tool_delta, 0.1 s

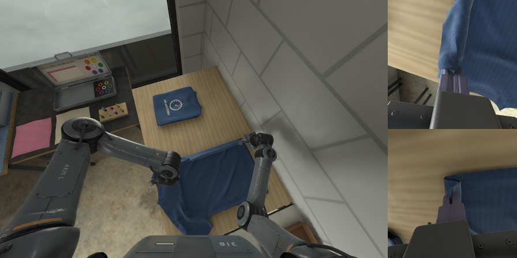R 337 854 249, -10 96 27, 32 29 -90, 3. L -125 771 71, -9 96 27, 33 28 -90, 4. Base. Head 0 69. Camera 925, 0 93 36, 100 0 0

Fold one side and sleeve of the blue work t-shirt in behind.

R500509499503500500497 L500525499502499500497 B500500500
